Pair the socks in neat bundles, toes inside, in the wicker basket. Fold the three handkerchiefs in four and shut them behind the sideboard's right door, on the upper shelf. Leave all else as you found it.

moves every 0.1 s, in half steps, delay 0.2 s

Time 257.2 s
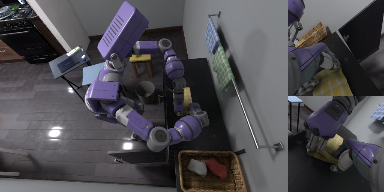C558 R551732349501599512504488599034t515522625i521571625m504571625r488572622e493662287 L527733353500600500504500600000t512457625i522454624m504449626r487453622e513664446

R500486489504500500500
R498488489504500501500
R499492491
Re502494501
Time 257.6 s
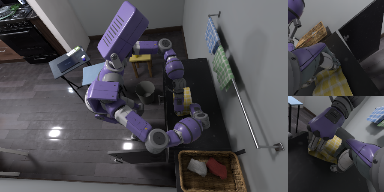C558 R551729347501599514504486599034t515522625i521571625m504571625r488572622e492661285 L527733353500600500504500600000t512457625i522454624m504449626r487453622e513664446

hold
hold
hold
hold
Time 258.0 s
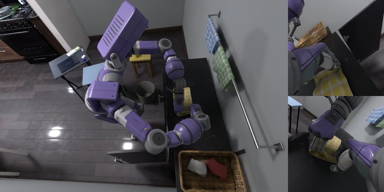C558 R551728346500599515504485599034t515522625i521571625m504571625r488572622e492661285 L527733353500600500504500600000t512457625i522454624m504449626r487453622e513664446

R500498496505500498500 L501492503499500497500
R500496489511500498500 L500482504500500494500
R498494482515500499500 L501474509499500491500e505474510
R500494478517500500500 L500470511500500489500
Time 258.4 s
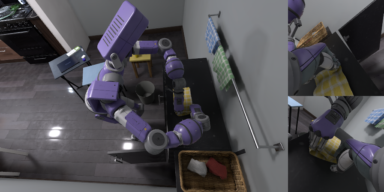C558 R551728346501598519504481598034t515522625i521571625m504571625r488572622e490662284 L527731354502600500504500600000t512457625i522454624m504449626r487453622e513663447

R500494477518500498500 L504464512499500487500
R500492478520500499500 L504464512499500487500
R498492478520500499500 L503466514500500489500
R498494478518500498500 L503468514500500489500
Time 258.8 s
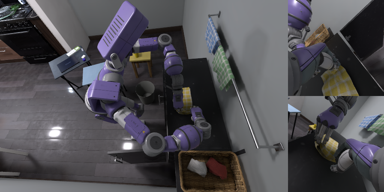C558 R551726341501594534504466594034t515522625i521571625m504571625r488572622e488665282 L528723357512599499504500600000t512457625i522454624m504449626r487453622e513657451

R499494480515500499500e489524500 L502474511500500489500
R501496487511500500500e493522502 L502480507499500491500
R500500494506500500500 L502490505
hold
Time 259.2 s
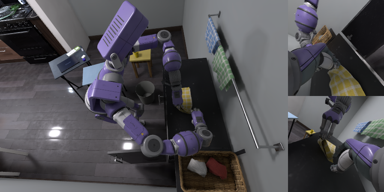C558 R551725337502590543504457590034t515522625i521571625m504571625r488572622e485670282 L529717359519598499504500600000t512457625i522454624m504449626r487453622e513653455

hold
hold
R499500502501504503500t500498500i500502500m500502500r500502500 L500500500498500499500t506472487i498512494m500510495
R497500501504510506500t500492500i500508500m500508500r500508500 L499498502496500499500t508460477i497519489m501514492
R495502502506518511500e480518490 L499498502494500500500t509458476i497521489m501515492
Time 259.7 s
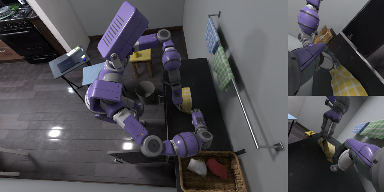C558 R551724338501590544505456590035t515522625i521572625m504572625r488572622e485670281 L529717359520598499504501600000t512457625i521454624m504449626r487453622e512653455

R495502502509522514500 L501498503491500501500
R495502502509522514500e474522490 L500498504491500501500t509464478
R495502502509522514500 L500498504491500501500i497521488
R495502502509522514500e472520489 L500498504491500501500m500517490
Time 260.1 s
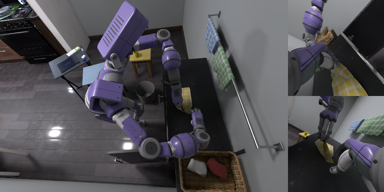C558 R550725338500588548520453586049t515515625i521579625m504579625r488579622e480674279 L529717359520598494504505600000t513451623i521454624m505447628r487453622e511655458

R495502502509522514500 L499498504491500501500
R494504504509522516500 L499498504491500501500
R495502502509522514500e473514492 L501498503491500501500
R495502502509522514500 L501498503491500501500
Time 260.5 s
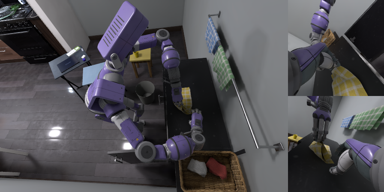C558 R549725339498584554539451578050t515515625i521579625m504579625r488580622e475677276 L528716360519597487504512599000t511449622i521456623m502448627r487453622e510656462

R494502504509522514500 L501498503491500501500m503515491
R494502504509522514500e469512490 L499498504491500501500t504507502i500494502m502501499r500496500
R495502502509522514500 L499498504492500499500
R495502502509522514500 L499498504492500499500t503503501i500498501m500503498
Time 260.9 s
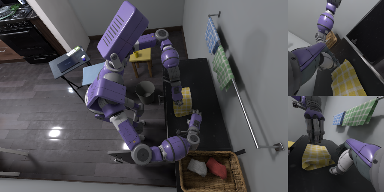C558 R548725340499580560557452567050t515515625i521579625m504579625r488580622e469679274 L529716360519596481504519598000t512450622i521455624m503448627r487453622e508658465

R495502502509522514500 L501496503491500501500t505490496i499506498m501507496
R493502502509522514500e473506492 L501498503491500501500t504492496i500504498m501506496
R492502503508522514500 L501498503491500501500t503499499i501500500m500504498
R495502502506518511500 L499500504493500502500t502500499m500504498
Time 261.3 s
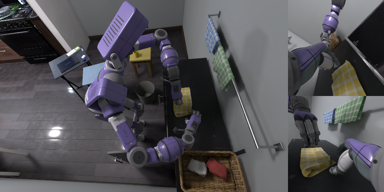C558 R547725341500575566574456550050t515515625i521579625m504579625r488580622e464680272 L529715361519595474504526596000t512450622i521454624m504447627r487449622e507660467

R497502503505514508500 L501500503496500500500t502503500i501497501m500503498
Lt502503501i501497501m500502499
R500500500501502503500 L500500500t501502500m500502499
Le503492499
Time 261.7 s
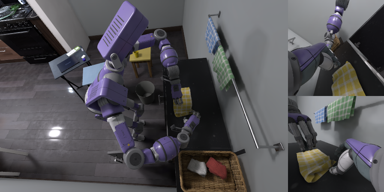C558 R546726341503573568582459541050t515515625i521579625m504579625r488580622e461680271 L529715361519594470504530595000t512452621i522454624m503447626r487449622e506660469

Li501497501
L500498500
L498500499t501502500i502496501
R501500496499498497500 L500502496506500502500t500509502i503491503m500496500r500494501
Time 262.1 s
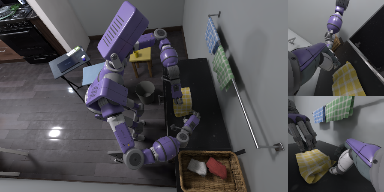C558 R546726341502573568582460540050t515515625i521579625m504579625r488580622e461680271 L528715361519594470504530595000t512452621i522454624m503447627r487449622e506659469

R501498492498494495500 L498504489514500503500t500521503i502481504m499488501r500485501
R502498488498492493500 L498506482521502506500t500527502i501478502m499478502r500481500
R503498486497490490500 L498508478525502508500i500481500m501485499r501488499
R503500486497490490500 L497512475528502506500t501510500m502491498r500491499
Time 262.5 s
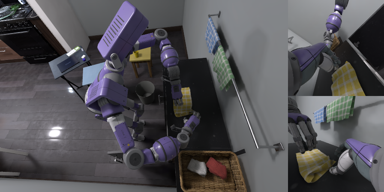C558 R546725340502574568580458543050t515515625i521579625m504579625r488580622e462680271 L528715360517596477503523597012t512466623i525440628m502439627r487439622e509657464

R504500484497490490500 L497514475528502506500i498496499
R504498484497488490500 L498514478521500506500t501501501i497500499
R504498484497488490500 L498516478512500502500t501500501
R503498486497490492500 L497520480t501499500
